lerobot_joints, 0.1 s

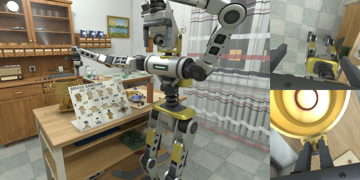R joints 83 73 -47 41 60 -111 -20, 353 -687 288, 0 0 -100, -32 -95 0, 16. L joints 158 33 -112 94 146 -107 57, 307 148 528, 0 0 -100, 0 -100 0, 110. Torso joints 467. Base. Camera 823 632 524, -61 -74 -27, -77 64 -1
{"right_j1.pos": 83.0, "right_j2.pos": 73.2, "right_j3.pos": -47.1, "right_j4.pos": 41.1, "right_j5.pos": 59.8, "right_j6.pos": -110.9, "right_j7.pos": -20.2, "right_grip.pos": 14, "left_j1.pos": 158.3, "left_j2.pos": 33.3, "left_j3.pos": -111.9, "left_j4.pos": 93.6, "left_j5.pos": 146.2, "left_j6.pos": -106.7, "left_j7.pos": 57.5, "left_grip.pos": 100, "t1.pos": 466.6, "forward.pos": 0.0, "left.pos": 0.0, "turn_left.pos": 0.0}

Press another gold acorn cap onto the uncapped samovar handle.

{"right_j1.pos": 83.0, "right_j2.pos": 73.3, "right_j3.pos": -47.0, "right_j4.pos": 41.2, "right_j5.pos": 59.9, "right_j6.pos": -110.9, "right_j7.pos": -20.2, "right_grip.pos": 0, "left_j1.pos": 158.4, "left_j2.pos": 33.3, "left_j3.pos": -111.9, "left_j4.pos": 93.6, "left_j5.pos": 146.2, "left_j6.pos": -106.7, "left_j7.pos": 57.5, "left_grip.pos": 100, "t1.pos": 466.6, "forward.pos": 0.3, "left.pos": 0.0, "turn_left.pos": 0.0}
